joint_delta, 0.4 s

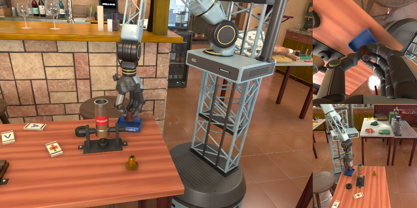R joints 30 43 33 123 -51 29 -147, 595 -19 86, 0 0 -100, -99 -16 0, 19, tips 0 -20 175, 30 15 176, 0 23 179, -30 14 176. Torso joints 554. Camera 1057 771 570, -55 -71 -43, -80 59 6

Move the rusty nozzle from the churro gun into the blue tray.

R486514482497484486514485t500506498i500500500m500490497r500500500
